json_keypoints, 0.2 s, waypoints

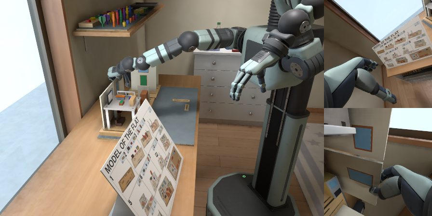R 657 -427 950, -30 -67 -68, 88 -46 6, 12, tips 12 27 104, 20 51 105, 5 52 105, -8 35 49. L 434 358 1160, 0 0 -100, -100 0 0, 81, tips 13 10 103, 18 -89 104, 3 -89 105, -11 -90 102. Base. Camera 882 907 1458, -30 -84 -46, -94 34 -1
{"right": {"points": [692.8, -346.1, 1031.5, 642.4, -419.1, 949.1, 670.9, -434.0, 951.1], "thumb": [12.1, 26.6, 104.2], "index": [20.0, 51.2, 105.5], "middle": [5.4, 51.6, 105.2], "ring": [-8.2, 35.1, 49.1]}, "left": {"points": [434.1, 357.8, 1279.9, 383.5, 357.8, 1160.0, 484.1, 357.8, 1159.8], "thumb": [12.6, 10.3, 103.3], "index": [17.7, -89.0, 104.3], "middle": [3.3, -89.5, 105.3], "ring": [-10.5, -90.1, 102.1]}, "base": [0.0, 0.0, 0.000]}

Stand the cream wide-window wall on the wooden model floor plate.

{"right": {"points": [693.2, -346.0, 1036.5, 642.5, -418.9, 954.1, 671.5, -434.0, 956.2], "thumb": [12.3, 26.7, 104.1], "index": [20.0, 51.9, 105.5], "middle": [5.4, 51.8, 105.3], "ring": [-8.2, 34.1, 54.1]}, "left": {"points": [434.1, 357.7, 1279.9, 383.6, 357.7, 1159.9, 484.2, 357.7, 1159.8]}}
